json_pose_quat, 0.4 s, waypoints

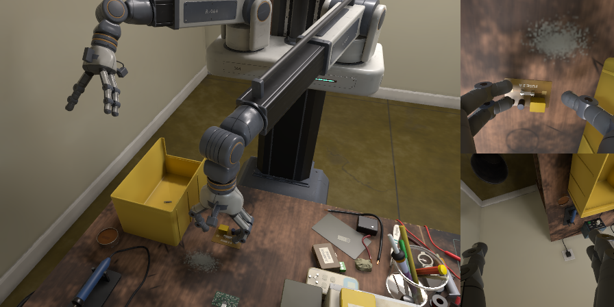R 604 -402 233, 69 3 -72, 14 97 18, 126, tips 0 -75 146, 12 74 147, -12 74 147. L 713 -28 28, 3 -2 -100, 3 -100 2, 58, tips 0 38 136, 12 -37 137, -12 -38 138. Camera 1164 145 638, -75 -25 -62, -31 95 0
{"right": {"position": [0.604, -0.402, 0.233], "rotation": [0.369, 0.098, 0.922, 0.057], "gripper": 0.126, "thumb": [0.000, -0.075, 0.146], "index": [0.012, 0.074, 0.147], "middle": [-0.012, 0.074, 0.147]}, "left": {"position": [0.713, -0.028, 0.028], "rotation": [0.010, 1.000, 0.014, 0.013], "gripper": 0.058, "thumb": [0.000, 0.038, 0.136], "index": [0.012, -0.037, 0.137], "middle": [-0.012, -0.038, 0.138]}}

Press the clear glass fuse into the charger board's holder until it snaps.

{"right": {"thumb": [0.000, -0.076, 0.146]}, "left": {"position": [0.718, -0.045, 0.032], "rotation": [0.021, 0.997, 0.057, 0.037], "gripper": 0.059, "thumb": [0.000, 0.037, 0.135], "middle": [-0.012, -0.038, 0.137]}}
